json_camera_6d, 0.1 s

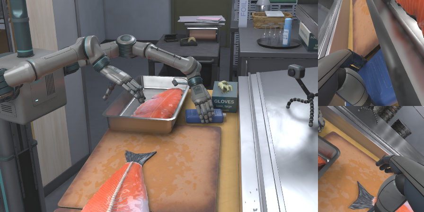R -124 -21 1437, 7 93 36, 95 5 -30, 93, tips 15 -27 114, 21 120 108, 4 121 112, -12 122 109, -29 116 87. L 186 44 1746, 27 88 39, -9 -38 92, 93, tips 15 8 122, 21 -102 120, 4 -100 123, -13 -102 120, -28 -98 100. Camera 1626, -2 -93 -37
{"right": {"position": [-0.124, -0.021, 1.437], "rotation": [0.299, -0.362, 0.883, 0.952, 0.045, -0.303], "gripper": 0.093, "thumb": [0.015, -0.027, 0.114], "index": [0.021, 0.120, 0.108], "middle": [0.004, 0.121, 0.112], "ring": [-0.012, 0.122, 0.109], "little": [-0.029, 0.116, 0.087]}, "left": {"position": [0.186, 0.044, 1.746], "rotation": [-0.958, 0.285, 0.028, -0.087, -0.381, 0.921], "gripper": 0.093, "thumb": [0.015, 0.008, 0.122], "index": [0.021, -0.102, 0.120], "middle": [0.004, -0.100, 0.123], "ring": [-0.013, -0.102, 0.120], "little": [-0.028, -0.098, 0.100]}}

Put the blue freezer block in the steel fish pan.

{"right": {"position": [-0.124, -0.021, 1.438], "rotation": [0.299, -0.362, 0.883, 0.952, 0.045, -0.303], "gripper": 0.093, "thumb": [0.015, -0.028, 0.113], "index": [0.021, 0.120, 0.108], "middle": [0.004, 0.121, 0.113], "ring": [-0.012, 0.122, 0.109], "little": [-0.029, 0.116, 0.087]}, "left": {"position": [0.186, 0.045, 1.747], "rotation": [-0.958, 0.285, 0.028, -0.087, -0.381, 0.920], "gripper": 0.092, "thumb": [0.015, 0.004, 0.122], "index": [0.021, -0.099, 0.121], "middle": [0.004, -0.097, 0.123], "ring": [-0.013, -0.098, 0.119], "little": [-0.028, -0.096, 0.101]}}
